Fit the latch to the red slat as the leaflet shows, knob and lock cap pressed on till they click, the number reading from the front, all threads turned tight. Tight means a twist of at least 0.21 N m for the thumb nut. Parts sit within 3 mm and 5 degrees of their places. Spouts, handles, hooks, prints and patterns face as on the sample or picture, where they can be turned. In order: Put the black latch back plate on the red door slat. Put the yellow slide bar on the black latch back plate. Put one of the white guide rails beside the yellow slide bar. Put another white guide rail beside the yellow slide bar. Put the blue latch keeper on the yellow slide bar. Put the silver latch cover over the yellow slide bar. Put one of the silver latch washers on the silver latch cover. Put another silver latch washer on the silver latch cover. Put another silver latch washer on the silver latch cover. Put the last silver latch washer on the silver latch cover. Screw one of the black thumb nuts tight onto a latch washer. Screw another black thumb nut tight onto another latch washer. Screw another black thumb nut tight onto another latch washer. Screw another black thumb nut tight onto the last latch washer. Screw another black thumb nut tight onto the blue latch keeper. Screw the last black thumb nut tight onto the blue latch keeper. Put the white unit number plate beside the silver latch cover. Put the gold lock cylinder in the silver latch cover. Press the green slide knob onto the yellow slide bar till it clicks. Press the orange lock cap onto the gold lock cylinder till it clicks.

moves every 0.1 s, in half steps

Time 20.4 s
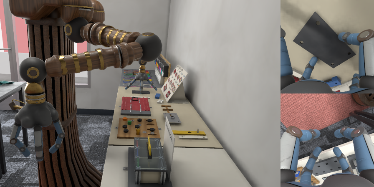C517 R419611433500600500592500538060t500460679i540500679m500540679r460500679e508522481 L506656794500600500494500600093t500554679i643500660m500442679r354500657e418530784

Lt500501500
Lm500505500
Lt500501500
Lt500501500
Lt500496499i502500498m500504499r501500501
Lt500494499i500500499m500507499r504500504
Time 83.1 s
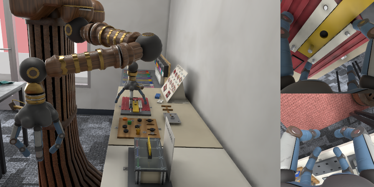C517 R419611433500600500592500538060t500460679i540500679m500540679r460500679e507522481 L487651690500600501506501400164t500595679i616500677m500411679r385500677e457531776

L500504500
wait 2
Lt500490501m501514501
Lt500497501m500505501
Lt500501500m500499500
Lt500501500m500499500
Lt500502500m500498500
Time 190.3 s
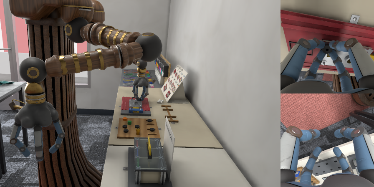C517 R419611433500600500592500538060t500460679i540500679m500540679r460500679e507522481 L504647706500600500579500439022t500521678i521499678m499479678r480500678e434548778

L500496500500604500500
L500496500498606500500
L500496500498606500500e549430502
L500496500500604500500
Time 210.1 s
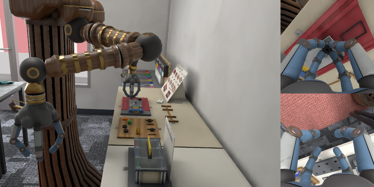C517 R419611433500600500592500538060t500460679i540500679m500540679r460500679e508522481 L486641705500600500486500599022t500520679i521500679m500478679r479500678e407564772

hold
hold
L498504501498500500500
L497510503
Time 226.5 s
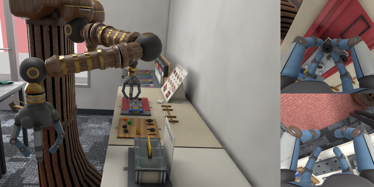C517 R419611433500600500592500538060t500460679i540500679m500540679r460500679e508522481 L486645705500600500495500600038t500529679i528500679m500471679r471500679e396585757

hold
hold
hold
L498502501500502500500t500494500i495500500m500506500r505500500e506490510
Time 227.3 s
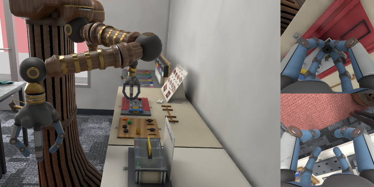C517 R419611433500600500592500538060t500460679i540500679m500540679r460500679e508522481 L486646705500600500492500600026t500523680i523500679m500477680r476500679e398579762

L498500501500538500500t500500499i498500500m500501499r501500500
L498500500500566500500t500493496i492500496m501510495r508500495
L498500501500592500500t500487494i486501492m501518491r516499491e542428552
L498500501498602500500t500483492i480501488m501522488r521499488
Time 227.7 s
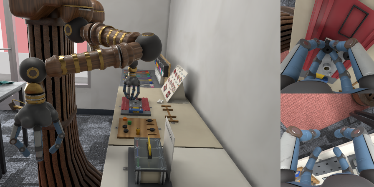C517 R419611433500600500592500538060t500460679i540500679m500540679r460500679e508522481 L486646705500600500540500592022t500521679i521499679m500479679r478500679e404570769

L498498501498604500500
L498498501498606500500
L498498500498606500500e561414536
L498498500500604500500
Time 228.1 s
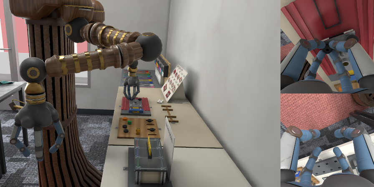C517 R419611433500600500592500538060t500460679i540500679m500540679r460500679e508522481 L486646705499600500594500535021t500520679i520499678m500479679r479500679e417550779

L498498500500604500500
L496498501498606500500e563420514
L496498501498606500500
L496498501500604500500
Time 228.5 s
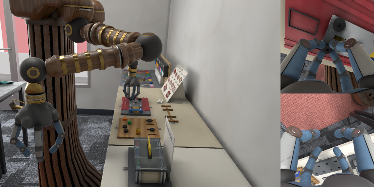C517 R419611433500600500592500538060t500460679i540500679m500540679r460500679e508522481 L486646705500600500590500456022t500521679i520500678m500479679r479500679e432532783

L496498501500604502500
L498498501500606502500i482502490m500520489r520499489
L496498501500606500500
L496498501500604500500
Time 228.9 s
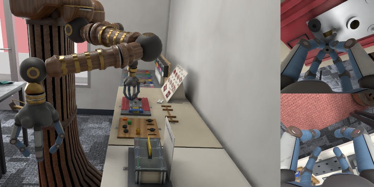C517 R419611433500600500592500538060t500460679i540500679m500540679r460500679e507522481 L486646705500600501530501405022t500521679i520500678m500479679r479500678e449515780

L496498501500604502500
L498498501500604502500
L498498501500604502500i481502489r519499489
L497498503500600500500e563446462
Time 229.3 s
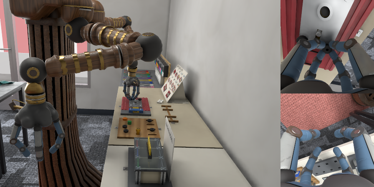C517 R419611433500600500592500538060t500460679i540500679m500540679r460500679e507522481 L486646705500600501453501412022t500520679i520500678m500479679r479500678e465500773

L497498503500594500500e532472479
L497496503500590500500e510488492
L497496503500590500500e503498497
L497498503500592500500e503500497
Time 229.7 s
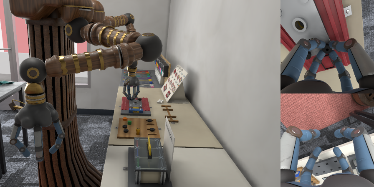C517 R419611433500600500592500538060t500460679i540500679m500540679r460500679e507522481 L486646705501600500407501464022t500520679i521500678m500479679r479500678e469496771

L498498501500592500500e502498499
L498496501502592500500e502500499
L498498501502590500500e502500500
L498498501500590500500e500500500
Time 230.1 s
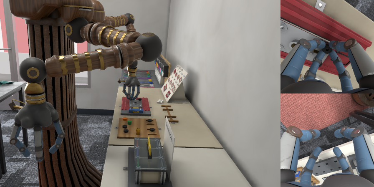C517 R419611433500600500592500538060t500460679i540500679m500540679r460500679e507522481 L486646705500600500406500533022t500520679i520500678m500479679r479499678e469496771

L498496501500592500500e500498500
L498496501500592500500e500498500
L498496501500570500500e500498500
L498496501500532500500
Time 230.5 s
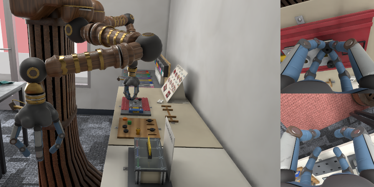C517 R419611433500600500592500538060t500460679i540500679m500540679r460500679e507522481 L486646705500600500444500583022t500520679i520500678m500479679r479499678e469497771

L498496501500508500500
hold
hold
L498496501500496500500t500492496i490502495m499511495r510500495
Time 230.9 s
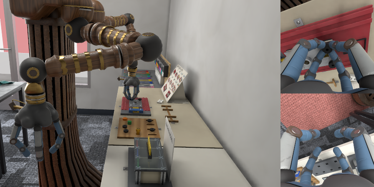C517 R419611433500600500592500538060t500460679i540500679m500540679r460500679e507522481 L486646705500600500447500585022t500520679i520500678m500479679r479499678e469496771

Lt500501500i499500500m500501500r501500500
L498496501500494498500i501500500m500499500r499500500
L498496501500490498500t500501500i501500500m500499500r499500500
L498498501500478500500t500501499i501500499m500498499r498500499
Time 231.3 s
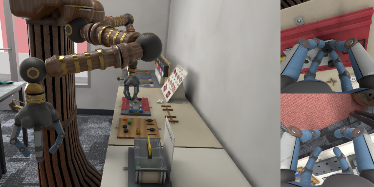C517 R419611433500600500592500538060t500460679i540500679m500540679r460500679e507522481 L486646705501600500443501582026t500522680i523500679m501477680r477499679e467497772

L498498501500462500500t500502499i502500499m500498499r498500499
L498500501500434500500t500507499i507500499m499494499r494501499
L498500500500408500500t500506500i507500500r494501500
L498500500500396500500i505500501m499497500r497501501e423576534
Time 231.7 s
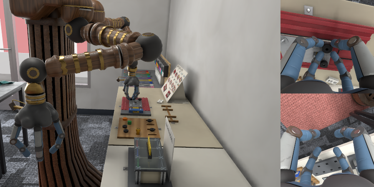C517 R419611433500600500592500538060t500460679i540500679m500540679r460500679e507522481 L486646705500600500416500554034t500527678i527500678m500473679r473500678e458505777

L498500501500396498500i501500501m500499500
L498500501500396498500e420580523
L498500500500396498500
L500500500500394500500e426584508
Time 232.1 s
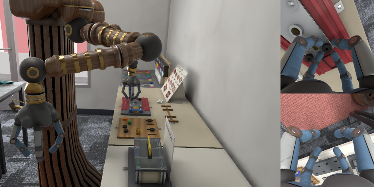C517 R419611433500600500592500538060t500460679i540500679m500540679r460500679e507522481 L486646705500600500405500467038t500529679i529500679m500471679r471500679e440523782

L500500500500394500500
L498500500500396498500e432586493
L498500501502396499500
L498500501500396500500e435586481
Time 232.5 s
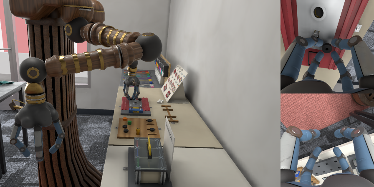C517 R419611433500600500592500538060t500460679i540500679m500540679r460500679e507522481 L486646705500600500450500414038t500529679i529500679m500471679r471500679e424541781

L498500500500396500500
L498500500502394499500e442590467
L498500500502394499500
L500500500502396500500e447590456
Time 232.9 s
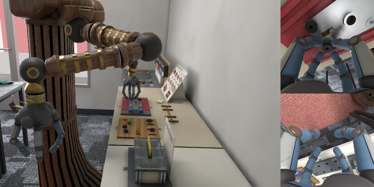C517 R419611433500600500592500538060t500460679i540500679m500540679r460500679e508522481 L486646705500600500538500407038t500529679i529500679m500471679r471500679e410560775

L498500500500396500500
L498500500502396500500e455588441
L498500500502396500500
L500500502502402500500e467578436
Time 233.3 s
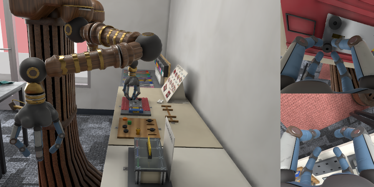C517 R419611433500600500592500538060t500460679i540500679m500540679r460500679e508522481 L486645705499600499593501463038t500529679i529500679m500471679r471500679e399579762

L498500501502408500500e482550458
L498500500502408500500e497516487
L500500500502408500500e504500501
L500500502500410500500e503498503
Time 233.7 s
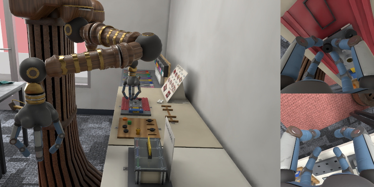C517 R419611433500600500592500538060t500460679i540500679m500540679r460500679e508522481 L486646705499600500595501533038t500529679i529500679m500471679r471500679e396585756

L498500501500410500500e501498504
L498498501500408500500e503496503
L498498500500408500500e503496503
L498500500500410500500e503498503
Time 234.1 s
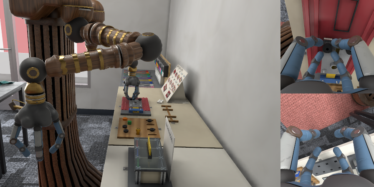C517 R419611433500600500592500538060t500460679i540500679m500540679r460500679e508522481 L486645705500600499559501581038t500529679i529500679m500471679r471500679e396585757

L498500501500410500500e503498503
L498500501500408500500e503496503
L498500501500430500500e504498501
L498500501500468500500
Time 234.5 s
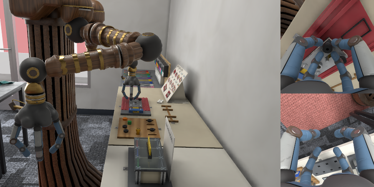C517 R419611433500600500592500538060t500460679i540500679m500540679r460500679e508522481 L486646705500600499490501600038t500529679i529500679m500471679r471500679e396584757

L498498501500492500500
hold
hold
L500502500500504500500t500495500i494500500m500505500r506500500e509488513
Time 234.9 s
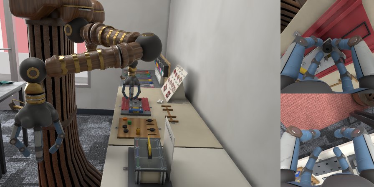C517 R419611433500600500592500538060t500460679i540500679m500540679r460500679e508522481 L486645705500600499487501599038t500529679i529500679m500471679r471500679e396585757

L500504502500506500500e515476522
L498504501500506500500t500495500i494500500m500505500r506500500e514472524
L498500501500508500500t500495500i494500500m500505500r506500500e512478519
L498498501500522500500t500495500i499500499m500505500r501500499e508488510
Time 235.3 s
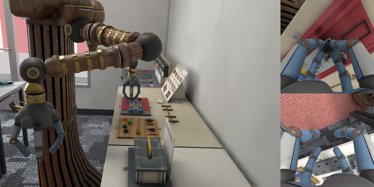C517 R419611433500600500592500538060t500460679i540500679m500540679r460500679e508522481 L486646705500600500492500600028t500523679i523500680m500476679r476500680e399579762

L498500500498538500500t500498499i495500497m500505498r506500497
L498502501498566500500t500493495i487501493m501512493r514499492
L498500501500592500500t500487492i480501489m501518489r521499489e544428555
L498498501500604500500t500486492i480501489m501518489r522498488
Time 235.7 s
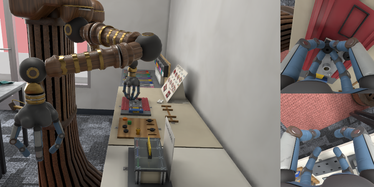C517 R419611433500600500592500538060t500460679i540500679m500540679r460500679e508522481 L486646705500600500539500592023t500522678i521499678m499479678r478501679e404570769

L498498501498606500500t500488493
L498498501498604500500m502517490e558414542
L498496501500604500500i481502490
L498496501500606500500
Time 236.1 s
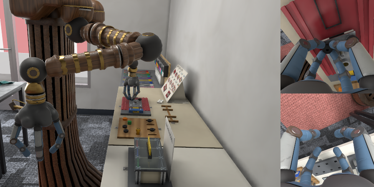C517 R419611433500600500592500538060t500460679i540500679m500540679r460500679e508522481 L486646705499600500589501545022t500521678i521499678m499479678r479501679e418550779

L498498501498606500500
L498496501498604500500e560420515
L498496501498604500500
L498496501500606500500i481503489r521497488
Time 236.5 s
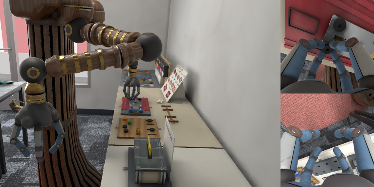C517 R419611433500600500592500538060t500460679i540500679m500540679r460500679e508522481 L486646705500600500590500457022t500521678i521499678m499479678r479502679e432532782

L498496500500606500500
L498496501500604500500
L498496501498604501500
L496496501500604502500
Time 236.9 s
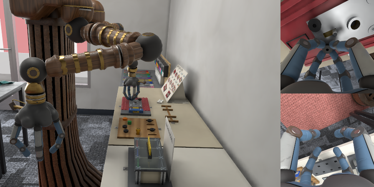C517 R419611433500600500592500538060t500460679i540500679m500540679r460500679e507522481 L486646705500600501531501405023t500522678i521500678m499479678r479501679e449515780

L496496501500606500500
L498496501500606500500
L498496501500604502500
L498496501500598502500e563446462
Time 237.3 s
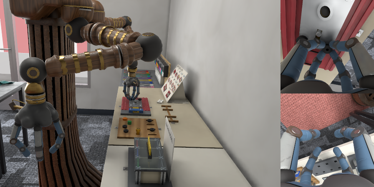C517 R419611433500600500592500538060t500460679i540500679m500540679r460500679e507522481 L486646705500600501453501412023t500522678i521500678m500479678r479501678e466500773

L498496501500594500500i481503489m502517490r520496488e530474481
L496496501500592500500e510490494
L496496501500590500500e505494497
L498496501500590500500e502494499
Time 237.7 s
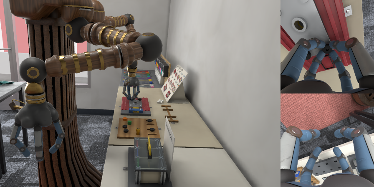C517 R419611433500600500592500538060t500460679i540500679m500540679r460500679e507522481 L486646705501600500407501464023t500521678i521500678m500479678r479500678e469497771

L498496501500592500500e503496497
L498496501500592500500e503496497
L498496501500592500500e503496497
L498496501502592500500e502500499
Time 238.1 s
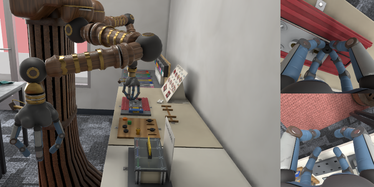C517 R419611433500600500592500538060t500460679i540500679m500540679r460500679e507522481 L486647705501600499406501533023t500521678i521500678m500479678r479500678e469497771

L498496501502592500500e502498500
L498496501500590500500r520498489e502494499
L498496501500570500500e502494499
L498496501500534500500
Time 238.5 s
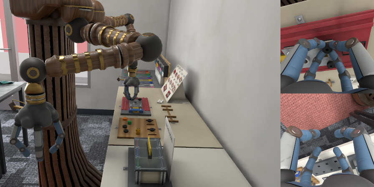C517 R419611433500600500592500538060t500460679i540500679m500540679r460500679e507522481 L486647705500600499443501583023t500521678i521500678m500479678r479500678e469497771

hold
hold
L498494501500496500500t500491495i485502492m500513493r515499492
Lt500497499i495501498m500505498r505500498
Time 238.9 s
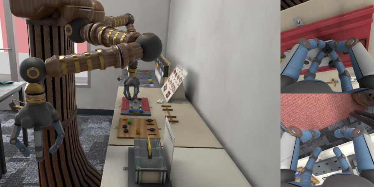C517 R419611433500600500592500538060t500460679i540500679m500540679r460500679e507522481 L486646705500600499446501584023t500521678i521500678m500479678r479500678e469497771

L498494501500494500500t500501500i501500500m500499500r499500500
L498494501500490500500t500501500i501500500
L498496501500478500500t500502499i501500499m500499499r499500499
L496498501500462500500t500502499i501500499m500499499r498500499e468528519
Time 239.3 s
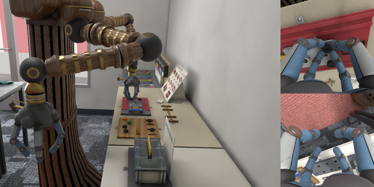C517 R419611433500600500592500538060t500460679i540500679m500540679r460500679e507522481 L486646705500600499438501578028t500523678i524500679m501476679r477500679e467497772

L496500501500434500500t500504499i503500499m499497499r496500499
L498500501500408498500t500502501
L498500501500396498500t500501500m499498500
L498500500500396500500t500501501i502500501m500498501r498500501e423582526
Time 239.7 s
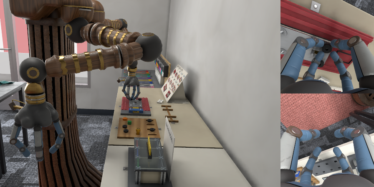C517 R419611433500600500592500538060t500460679i540500679m500540679r460500679e507522481 L486646705500600500407501536033t500527678i526500678m500474678r473500678e452510779

L500500500500396500500i502500501
L500500500500394498500t500502501
L498500500500394498500r499500500e426584506
L498500500500396500500m500499500
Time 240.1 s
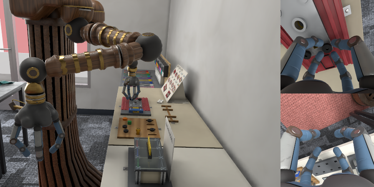C517 R419611433500600500592500538060t500460679i540500679m500540679r460500679e507522481 L486646705500600500414500448036t500528679i528500679m500472678r472500679e435528783

L498500501500396500500e434586491
L498500501502396500500e433590487
L498500500502396499500
L498500500502396499500e440586474
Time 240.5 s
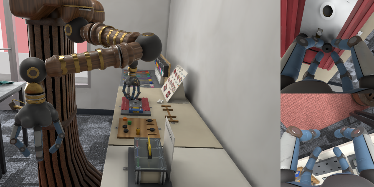C517 R419611433500600500592500538060t500460679i540500679m500540679r460500679e507522481 L486646705500600500478500403037t500528679i528500679m500472678r471500679e420546780

L498500500500396500500
L498500500500396500500e444588461
L500500502502396499500
L498500500502394499500e452590446
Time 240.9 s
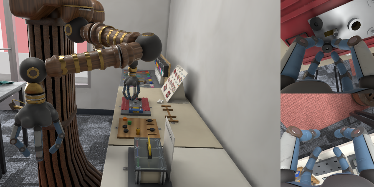C517 R419611433500600500592500538060t500460679i540500679m500540679r460500679e508522481 L486646705500600500555500416037t500528679i528500679m500472678r471500679e407565772

L498500500502394500500e454590439
L498500500500396500500e459586434
L500500500500402500500
L498500500502408500500e485544461
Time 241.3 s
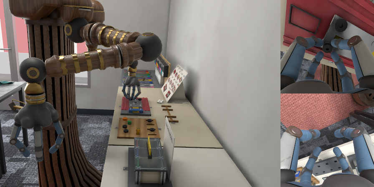C517 R419611433500600500592500538060t500460679i540500679m500540679r460500679e508522481 L486646705500600499598500480037t500528679i528500679m500472678r471500679e397584758

L498500501502410500500e499514487
L500500502502410500500e504500501
L500500502500408500500e505498503
L498500500500408500500e503496505
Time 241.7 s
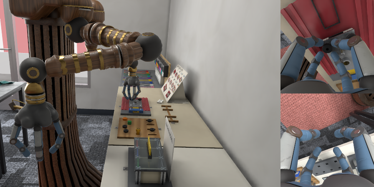C517 R419611433500600500592500538060t500460679i540500679m500540679r460500679e508522481 L486646705499600500588501548037t500528679i528500679m500472678r471500679e396585756

L498500500500410500500e503498503
L498498501500410500500e503496503
L498498501500408500500e503498503
L498500501500408500500e503498503
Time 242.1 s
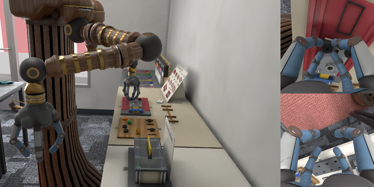C517 R419611433500600500592500538060t500460679i540500679m500540679r460500679e508522481 L486646705500600499536501593037t500528679i528500679m500472678r472500678e396585757

L498500501500410500500e504498501
L498500501500430500500e504498501
L498500501500466500500
hold
